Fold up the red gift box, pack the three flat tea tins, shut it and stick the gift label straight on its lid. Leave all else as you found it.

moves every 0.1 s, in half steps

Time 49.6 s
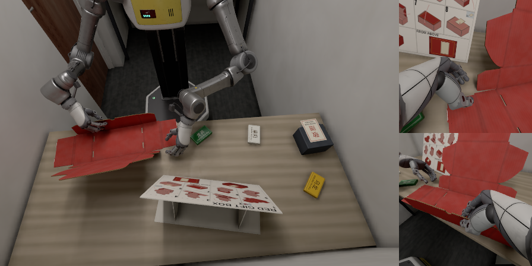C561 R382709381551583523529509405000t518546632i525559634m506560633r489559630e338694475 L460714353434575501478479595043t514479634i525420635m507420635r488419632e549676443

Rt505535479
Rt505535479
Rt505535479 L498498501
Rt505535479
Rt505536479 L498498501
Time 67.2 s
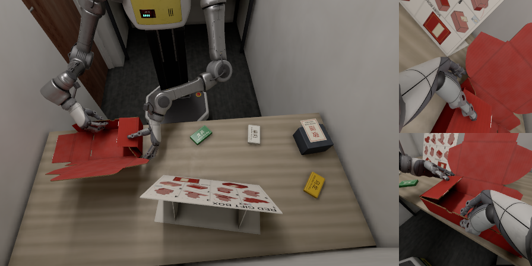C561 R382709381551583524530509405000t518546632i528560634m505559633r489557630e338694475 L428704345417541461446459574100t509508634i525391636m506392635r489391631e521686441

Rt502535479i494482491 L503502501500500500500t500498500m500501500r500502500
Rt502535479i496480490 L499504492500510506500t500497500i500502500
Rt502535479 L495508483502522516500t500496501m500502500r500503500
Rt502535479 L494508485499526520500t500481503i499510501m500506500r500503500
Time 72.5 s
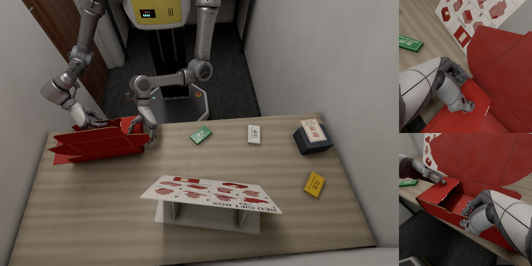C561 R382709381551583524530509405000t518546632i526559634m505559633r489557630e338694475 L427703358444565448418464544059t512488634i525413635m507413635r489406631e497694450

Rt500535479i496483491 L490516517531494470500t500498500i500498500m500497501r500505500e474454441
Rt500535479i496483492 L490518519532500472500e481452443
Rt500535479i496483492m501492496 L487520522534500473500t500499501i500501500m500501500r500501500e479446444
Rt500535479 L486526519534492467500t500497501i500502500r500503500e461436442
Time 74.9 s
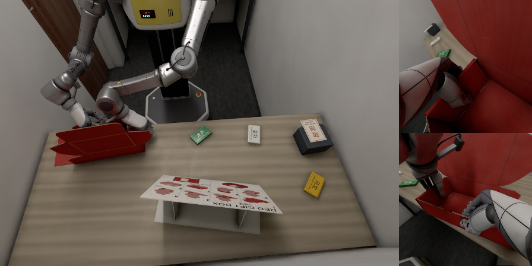C561 R383709380551583524530509405000t518546632i523560634m507559634r489558631e338694475 L427716366490599495402492520028t515472634i524428634m506425634r489428631e482651417

Rt499534480m499491496 L510490503505504511500t501488497i500504499m500503499r500502500e531486485
Rt499534480 L507488501503500512500t501486497i500504500m500503500
Rt499534480 L507490501501500508500t501485496i500505499
Rt499534480 Lt501484496i500506499m500502500r500501500
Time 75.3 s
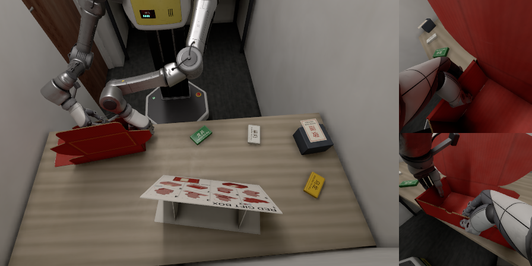C561 R383709380551583524530509405000t518546632i523560634m506559634r489558631e338694475 L428714366484599496403485520025t515471634i524429635m506429634r489430631e488650415

Rt499534480 Lt501482495i499508498m500503499r500502500
Rt499534480 Lt501481495i499508498
Rt499534480 Lt501480495i499509498m500503500r500502500
Rt499534480 Lt502479494i500510497m500502500
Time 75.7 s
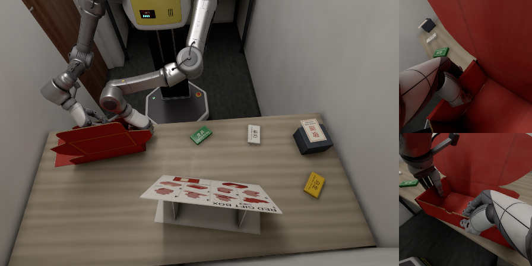C561 R383709380551582524530509405000t518546632i523560634m506559634r489558631e338694475 L428714366484599497403485519022t515469634i524429635m506432633r489432631e488650415

Rt499534480 Lt502477493i500512497m500503500r500502500
Rt499534480 Lt502476492i499513496
Rt499534480 Lt502475491i499514496m500502499
Rt499534479 Lt502474491m500502499
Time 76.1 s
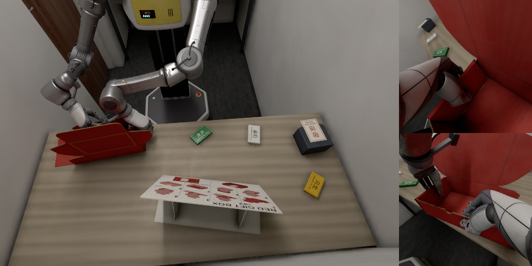C561 R383709380551583524530509405000t518546632i523560634m506559634r489558631e338694475 L428714366484599497403484519020t516468634i525429635m506435633r489433631e488650415

Rt499534479 Lt502474491i499515496
Rt499534480i498481491 Lt502474491i498516495
Rt499534480 Lt502472490i498518495m500502500
Rt499534480 Lt502471489i498518494m500503500r500502500
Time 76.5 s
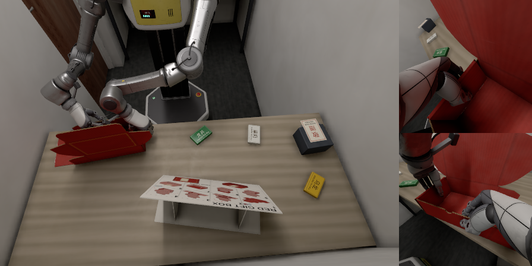C561 R383709380551583524530509405000t518546632i524560634m506559634r489558631e338694475 L428714366484599497403485519017t516467634i525430635m506436633r489434631e488650415

Rt499534480i497482491 Lt503469488i498519493m500504499
Rt499534480 Lt503469488i497521493m500504499r500503500
Rt499534480m499490495 L504496498500502504500t503468487m500504499
Rt499534480i499480491 L504496498502502510500t503468486i497522492m500504499r500502500
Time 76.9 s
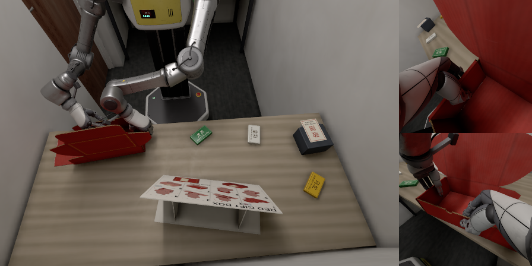C561 R383709380551583524530508405000t518546632i522560634m506559634r489558631e338694475 L428714366482598497403483520010t517462633i525433635m506439633r489437631e488650415

Rt499534480 L506496500503502512500t503467485i497523491m500505498r500502500
Rt499534480i501479489 L505496502502502514500t502471487i497522491m500505498r500502500
Rt499534480i503477488 L504496500501500513500t502470486i496523491m500505498
Rt498534480 Lt502469485
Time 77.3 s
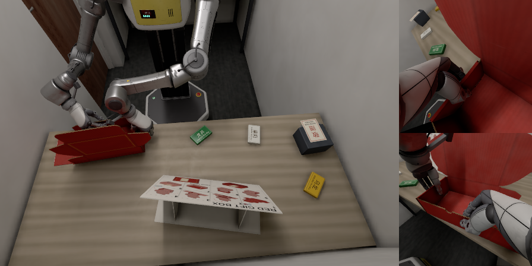C561 R383709380551583524530509405000t518546632i522559634m506559633r489558630e338694475 L428714366474597498405475519006t517460633i524435635m507440632r489439631e493652415

Rt498534480i500480490 Lt502467484i497523490m499506498
Rt498534480i499482491 Lt502467483i499523490m499506497
Rt498534480i499481491 Lt502466482
R513496506500504500500t498534480i498482492 L513496506501504502500t502464481
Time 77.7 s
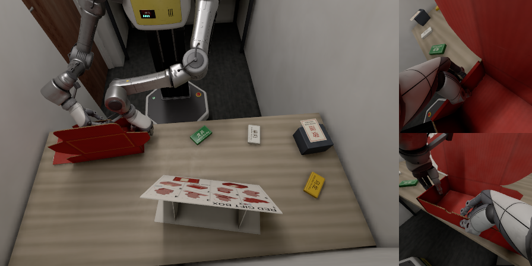C561 R383710381551583524530509405000t518545632i529559634m506558633r489557630e338694475 L428714365474597498405475518005t517461633i528436635m506442631r489439631e493651415

R533492508500512500500t499535479i494488495m500492496 L532496509499508503500t503462480
R557488513500516500500t499536479 L552498511499512503500t503461479i493523489m500504499
R574490522501514502500t499535479i497485493 L568498513499514503500t503461479e578504496
R582494527500512500500t499535480 L576496517500516504500t503461479i492524489e588502499
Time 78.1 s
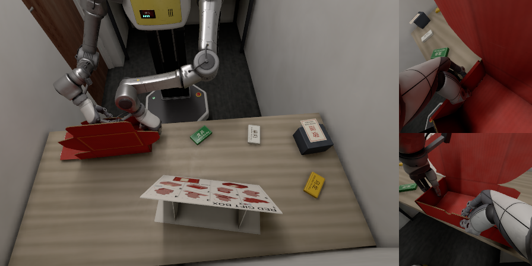C561 R395708384553583519520509403000t518545632i526559634m506559633r489558631e344699478 L440714367475597499406475522005t517461633i530435635m506442632r489439631e504653414

R585496528500512500500t499535479 L580496517500516504500t503461479e594502503
R587496529500512500500t499535479i496486494 L580496517499516503500t503461479i491526488e592502508
R586498530502510499500t499535480 L578498516499516503500t503462479e586500510
R576498527502508499500t499535480 L570496513501514502500t503463479i494527487m500505497
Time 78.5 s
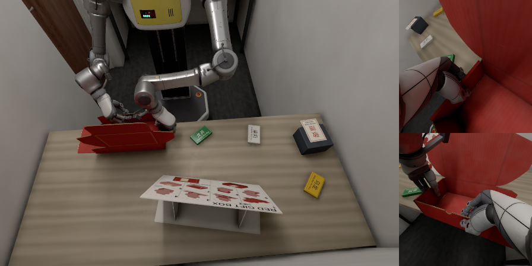C561 R413708390554583515513509401000t518546632i526559634m506559634r489558631e356704482 L456714370474597502408475530005t517459633i525435635m505440633r489439631e522653416

R563498522500508500500t499535480i496485493 L558496511501512502500t503464480m501507496
R545498514t499535480r500495498 L540496508498508494500t501480492i499514495m500504498
R521498509t499534480 L517498506493504483500t500501500i501500500m500501500
Rt499534479i496484492 L501494502488502481500t500501500i501499500m499500500r500499500
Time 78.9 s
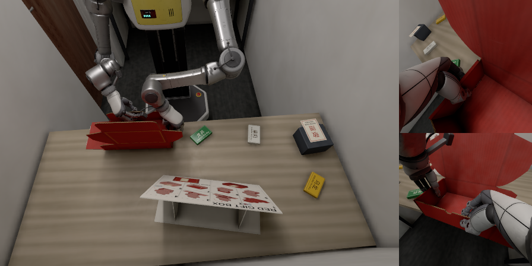C561 R420708392554583513510509401000t518546632i526559634m506559634r489559631e363707483 L463714371480598501408481534006t517460633i524434635m506440633r489439631e529652417

Rt499534480 L493490499484502487500t500501500i501499500m500498500r500498500
Rt499534480 L495486498483504494500t500499500i501500500m500499500r500499500
Rt499534480 L497486497482504499500t500499500m500499500r500499500
Rt499534480 L499484498483506507500t500503499i500497499m500496500r500496500
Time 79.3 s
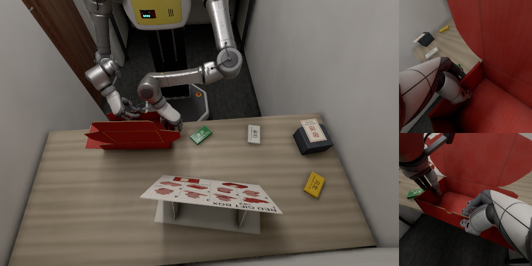C561 R420708392555583513510509401000t518546632i526560634m506559634r489558631e363707483 L462711370485598488408491538010t517462634i526432636m506439633r489437631e527652416

Rt499534480i496483492 L502484499484512519500t498510500i499492500m500490502r500489500e545494510
Rt499534480 L506484500484516530500t499507500i499496499m500495501r500493500e568496520
Rt499534480 L509486501486518534500t499506501i500496500m501493502r500493500e576502527
Rt499534480 L512486497486520540500t499504501i500497500m501494501r500496500e587508538
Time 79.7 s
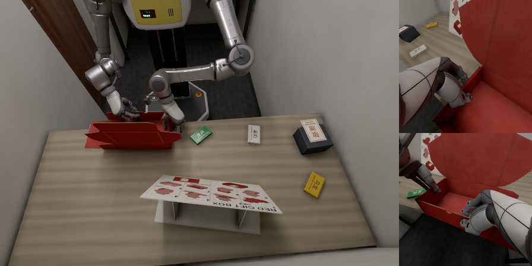C561 R420708392555583513510509401000t518546632i526560634m506559634r489558631e363707484 L462708369464591480416477550026t515470634i525426635m506430635r489427631e539651420

Rt499534480 L514488492486522551500t499506501i500494501m501491501r500493500e602512556
Rt499534480 L519488488487526559500t499503500i500497500m500495500r500497500
Rt499534480 L521488487489528563500t499505500i500495500m500494500r500495500
Rt499534480r500495498 L520486481490526554500t500502500i500498500m500498500r500498500
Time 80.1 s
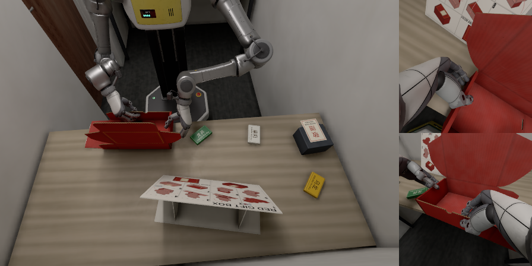C561 R420708392555583513510509401000t518546632i526560634m506559634r489558631e363707484 L464705366428567484442453566039t514476634i525420635m506421635r489421631e560655433

Rt499534480 L519484473491520536500t499505500i500495500m500495500r500495500
Rt499534480 L515486472494514517500t499508499i500493500m500493500r500493500
Rt499534480 Lt498511499i500490500m500490500r500491500
Rt499534480 Lt499509500i500492500m500492500r500492500
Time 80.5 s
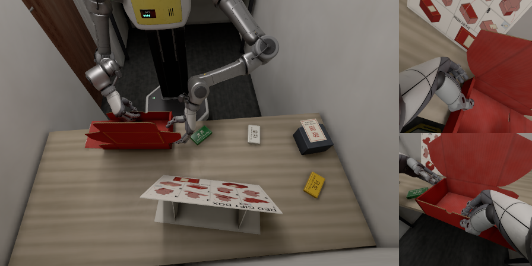C561 R420708392555583513510509401000t518546632i526560634m506559634r489558631e363707484 L466703362419558489453449572058t513486634i525411635m507412635r489413631e566654438

Rt499534480 L500498500i500496500r500495500
R501498502t499534480 Li500501500
Rt499534480 L498500486493516505500t500499500i500503500m500501500r500501500e504486494
Rt499534480i495482491 L496500458481546512500t500498500i500502500r500501500e504460479
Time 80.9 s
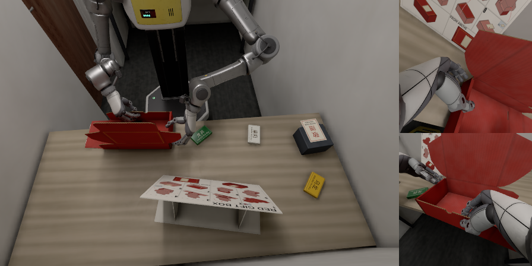C561 R420708392555583513510509401000t518546632i526560634m506559634r489558631e363707483 L465703360417555494461451578062t512489634i525411635m507410635r489410631e567653438

Rt499534480 L497498450475558519500t500497500i500502500m500502500r500502500e499440466
Rt499534480i497481491m500491495 L495496465478552520500t500493500i500503500
Rt499534480i502479490 L488498486484544519500t500499500i500501500
Rt499534480i503479490 L481500495486538519500t500495500i500503500m500502500r500502500
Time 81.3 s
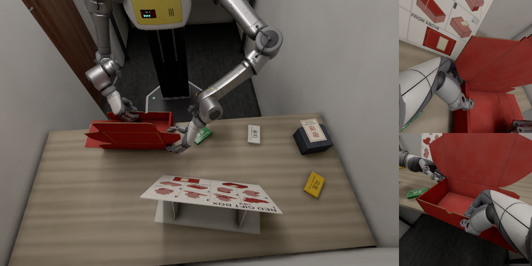C561 R420708392554583513510509401000t518546632i518559633m506559633r489557631e363707484 L463703355412545517497459591055t513484634i525413635m507412635r489411631e565638429

Rt499534480 L491498495489526515500t500501500i500501500
Rt499534480i499481491 L503496497494518513500r500501500
Rt499534480i498482492 L502498506498516512500
Rt499534480i496484493 L496502512499518513500
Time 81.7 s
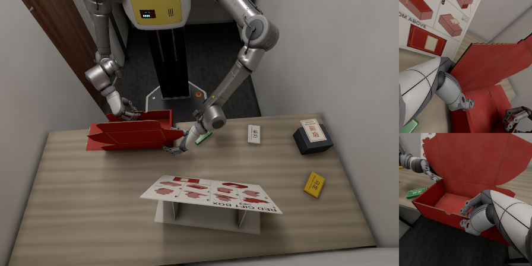C561 R420708392555583513510509401000t518545632i531558634m506559633r489558631e363707484 L461703355411535530518465592055t513485634i525414635m507413635r489413631e551618416

Rt499535479i492488494m499492496 L495506515499518513500
Rt499535480i492487494r500494497 L495512515
Rt499534480i494484493m500491496 L496518512
Rt500536479i496481491m500489495 L499526509500500500500
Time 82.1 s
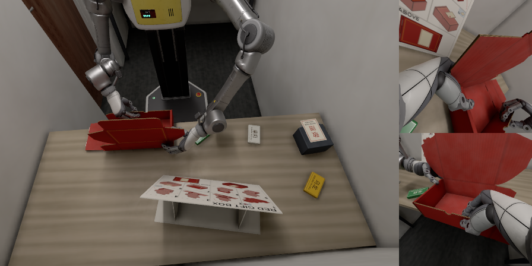C561 R420708392555583513510509401000t518546632i523559634m506559634r489559631e363707484 L461704358412531536525466591056t513486634i525414635m507413635r489413631e547620414

Rt500536480 L500528506
Rt500536479i498481491r500494498 L502526506
R499500498502502499500t500536479 Lt500497500
Rt500536479
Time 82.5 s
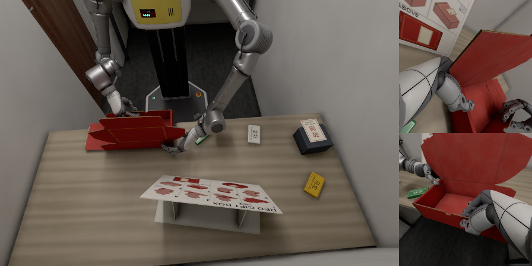C561 R420708392555583513510509401000t518545632i524558634m506559634r488559631e363707484 L460705358412530536525465590058t512488634i525414635m507413635r489413631e545621413

R499498498t500536479 Lt501496500
Rt500536479 Lt501495500
Rt500536479
R498498501t500536479 Lt501494500
R502500504500504500500t500536479i498482491
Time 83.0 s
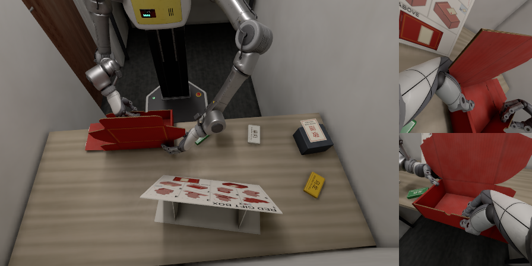C561 R420708392555583513510509401000t518546632i524558634m506559634r488559631e363707483 L460706358412530536525464590057t512488634i525414635m507413635r489413631e545621413

R503502507500506500500t500536479 Lt501493500
R505504511502508499500t500536479i499481491r500493497
R504506509t499525488i501486494m500493497r500495498 L507510501t501492500
R503504507502504499500t499506498i502496499m500498500r500499500 L507490495
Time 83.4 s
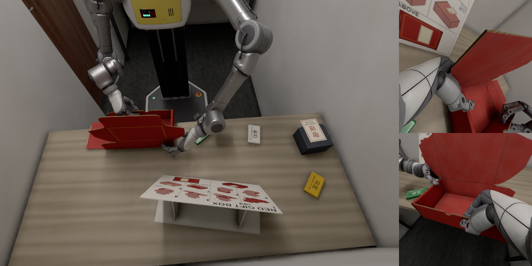C561 R421709394555583511506509401000t518545632i519558633m506559634r488559631e365708486 L460706358412531536525464590056t513487634i525414635m507413635r489413631e545621413

Rt500499500i502501500m500501500r500501500 L508474488496498500500t501495500i500497500m500497500r500497500
Ri501501500r500501500 L509474490499492498500t500497500
Rt500500499i500502500m500501499r500502500 L509484501502488495500t499503500e521486509
Rt500500499m500502500r500502500 L509494507503484490500t499505500e529494514
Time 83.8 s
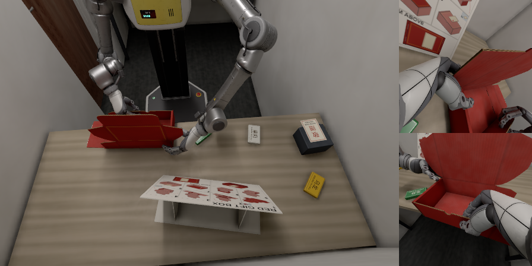C561 R421709394556582511505509401002t517543633i521560634m506561634r488561631e365708487 L462702356411532532519463591055t513482634i525411635m507411635r489410631e549617415

Ri500501500 L509496505503482490500t499505500e533502517
L510496504505482491500e528500515
R500498500m500499500 L510498503505484491500e505476502
Rt500497500i500503500m500502500r500503500e500498494 L504496509506482489500t500502500i500499500e464436480
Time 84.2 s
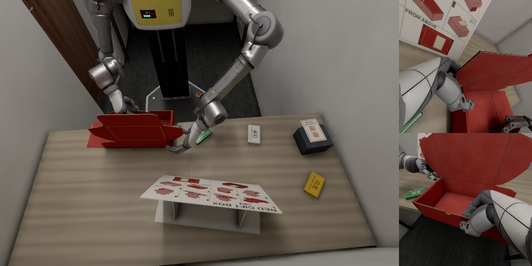C561 R421709394556582511505509401003t517543632i521562634m506562634r488562631e365708487 L464702355410537521505459591060t512487634i525411635m507411635r489410631e555615418

L503498514511476485500e414394459
Ri500501500 L509496511511472480500
Rt499495502i501502501m500503501r500504500 L517494506511468478500t500499500i500501500r500501500
Rt499492502i502505501m500505501r500505500 L524488538517466482500t500498500r500502500
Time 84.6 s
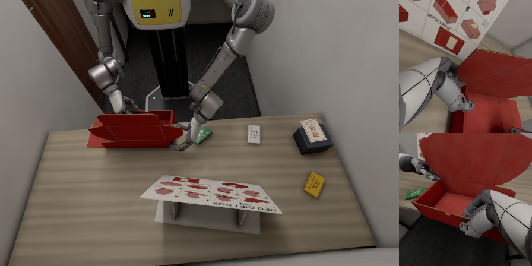C561 R421709394556582511505509401009t517539632i521564634m506565634r488566631e365708487 L466702357411546507482453586061t512488634i525411635m507410635r489410631e535593411

Rt499494502i503503501m500503501r500503500 L528480586522464491500t501489499i500506500m500503500r500505500
Rt499494500i502505500m500505500r500504500 L516460604517476495500t500498500i500502500m500502500r500502500
Rt500499500i501501500m500501500r501501500 L493440594506494493500t500497500i500504500m500505500r500503500
R501484502t499496500i501504500m500504500r501504500 L472444563491514489500t500496500i500503500m500502500r500502500
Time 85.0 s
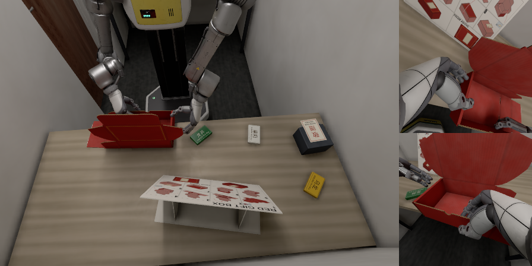C561 R421709394556582511505509401022t516532634i524569635m506570635r488571631e365708487 L469694375414550497466446577053t513483634i525414635m507413635r489414631e523574413

R500464500t500498500i501502500m500501500r500501500 L460464535480530482500t500501500i500501500m500500501r500501500
R498446501t499495500i500505500m500505500r500504500 L458482515475540480500t500501500i500501500m500500501r500501500
R496438500t500499500i500501500m500501500r500501500e500496457 L461490509472540479500t500502500m500502500
R467444488497500497500t499496500i500504500m500504500r500504500 L464492506470540480500
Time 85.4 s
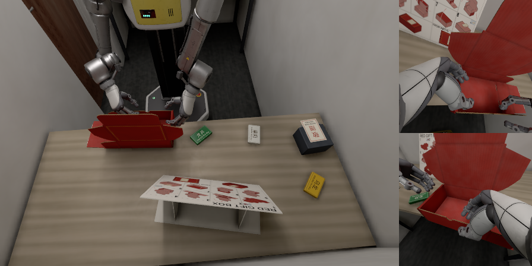C561 R421699394556582510505509401029t515528634i525573635m506574635r489574631e365707481 L461690380422563508480464591050t513482634i525416635m506415636r489415632e510567414

R423460469491502493500t499494500i500506500m500506500r500506500 L466494507470540480500
R393478455489502489500t499493500i500507500m500507500r500507500 L465496505473538481500
R388492446489504489500 L463500504473538481500
R393508438487504490500 L465506504473538481500
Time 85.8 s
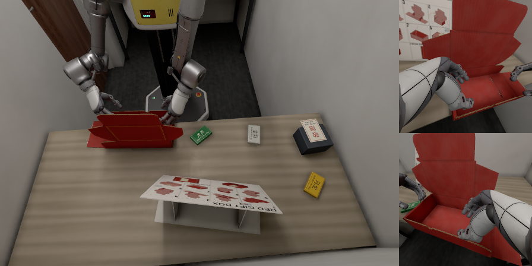C561 R404694386560580505505503400041t514522634i525579635m506580635r489580631e354703479 L455690381434574514500482598049t513482634i525417635m506416635r489416632e497566415

R402526434490502491500e468484491 L467512503473536481500e451512501
R411540430491502493500e479486480 L468520500473536481500e460520497
R421550426491502493500e484486472 L467530498474536483500e473530492
R436560422e492488460 L467550494475534482500e490550480
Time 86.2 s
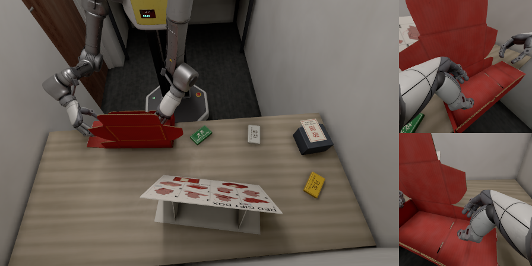C561 R382701369566575499504495400043t514521634i525580635m506581635r489581631e348700476 L447695381452587513530502595049t513482634i525417635m506416635r489416632e487569415

R461564421496502500500 L469572489478530483500e506572472
R509552438 L475586482485522489500e522592465
R559532465499502507500 L485592480491514493500e540602465
R566512488 L495572487495506498500e539586473
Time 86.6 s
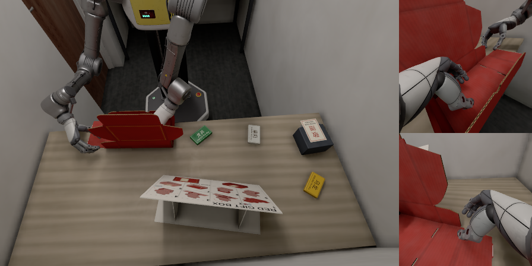C561 R382712356566575498503494400043t514521634i525580635m506581635r489581631e351699467 L441713377463592511546509588049t513482634i525417635m506416635r489416632e491587408

R538502502 L501546497e526558485
R510498504499500503500 L501528502e518542491
L499524503e519536492
R500500500 L501524502
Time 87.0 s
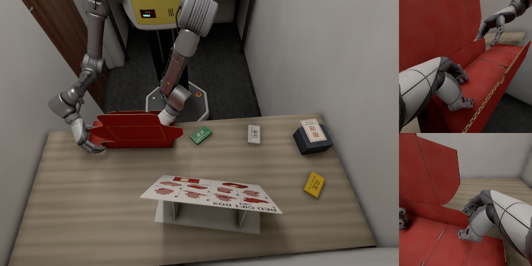C561 R386712356564577497503493400043t514521634i525580635m506581635r489581631e354700467 L442719376463592510547509588049t513482633i525417635m506416635r489416631e496594406

L501524502
Lt500500501
L502524504
Lt500499502
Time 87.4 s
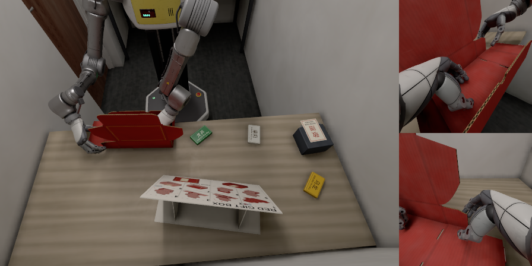C561 R386712356564577497503493400043t514521634i525580635m506581635r489581631e354700467 L442719376464593511547508588050t513483633i525417635m506416635r489416631e496594406

Lr499500500
Lr499501500
R500500496
Lr499501500
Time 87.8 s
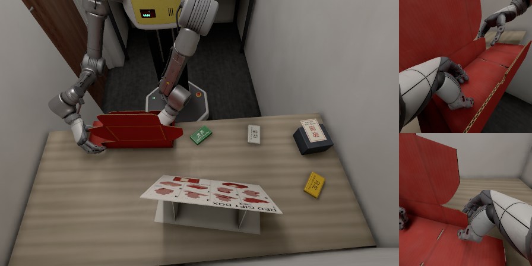C561 R386712356564577497503493400043t514521634i525580635m506581635r489581631e354700466 L442719376464593511547508588049t513481634i525417635m506416635r489415631e496594406

hold
hold
R500498515500502500500 Lt500500501r499501501
R499496530500506500500 Lt500501501
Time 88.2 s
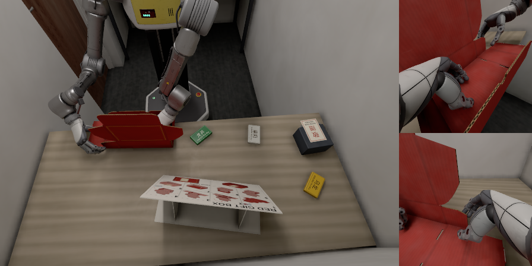C561 R386712356564577497503493400043t514521634i525580635m506581635r489581631e354700467 L442719376464593511547507588049t513482634i525417635m506416635r489416631e496594406

R506496547494504502500
R517498558489502509500
R536500563484506515500
R556500559482510520500
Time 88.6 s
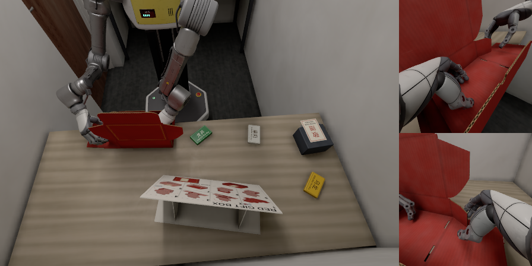C561 R389712368559580488499486401044t514521634i525582635m506581635r489581631e357705481 L442719376464593511547508588049t513482635i525417635m506416635r489416631e496594406

R574498543483510522500
R583500523484510524500e561518538
R584502498484512524500e545510514 Lt500501500
R576504480484514524500e542508496
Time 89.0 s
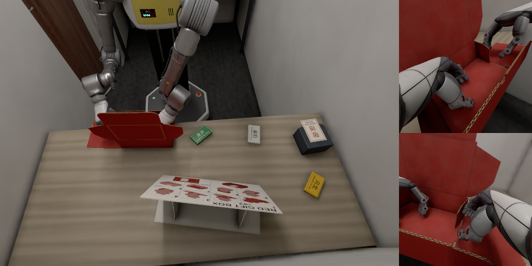C561 R403712373543586473494473404043t514521634i524580635m506581635r489581631e370709490 L442719376464593511547508588049t513482634i525417635m506416635r489416632e496594406

R562506466485514521500i501500501e542506481
R548500465489512520500e530502473 Lr499500500
R528468489499504509500e473492461
R508434514510494498500e439484451
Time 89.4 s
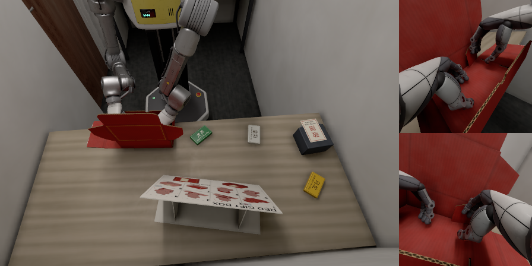C561 R413710367530588464490465407043t514521634i525580636m506579635r489581631e374709485 L442719376464593511547508588049t513482634i525417635m506416635r489416631e496594406

R480416521515490494500e422476445
R458414515516488491500i499501499e411466441
R431432511521486487500e394458450
R412454518527484482500e389452472
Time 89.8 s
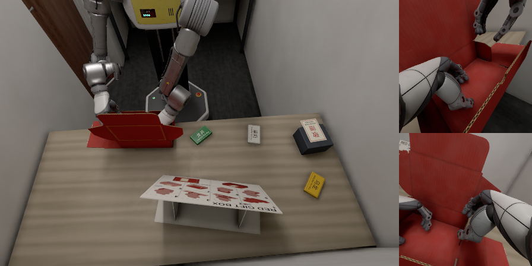C561 R407695371536590474494474404043t514521634i525580635m506580635r489581631e356703475 L442719376464593511547508588049t513482634i525417635m506416635r489416631e496594406

R417478545529488482500 Lt500500501
R433498568529492482500
R453530575526494485500
R467556567521496487500
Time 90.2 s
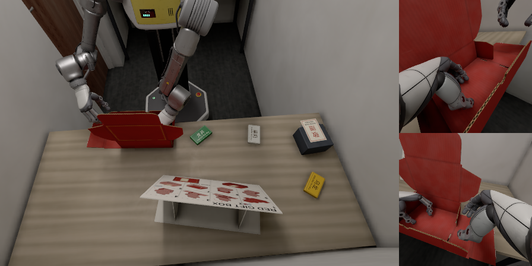C561 R391694384550587497500497400044t514521634i524581635m506581635r489581631e341697482 L442719376464593511547508588049t513482634i525417635m506416635r489416631e496594406

R482582540514500488500
R491592506509500490500
R502564462509500494500
R513524430508500499500
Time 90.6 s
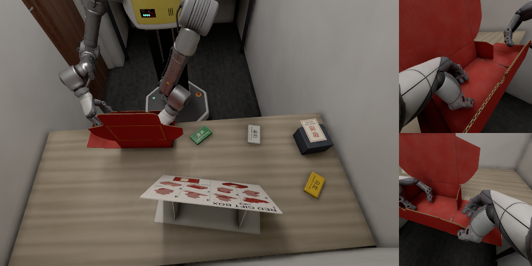C561 R388709389556583504501504400044t514521634i524581635m506581635r489581631e342699490 L442719376464593511547508588049t513482634i525417635m506416635r489415631e496594406

R533504422510500504500e524500404 Lt500501501
R553502433513502506500
R569502457515506505500
R576502480517512506500t500503500
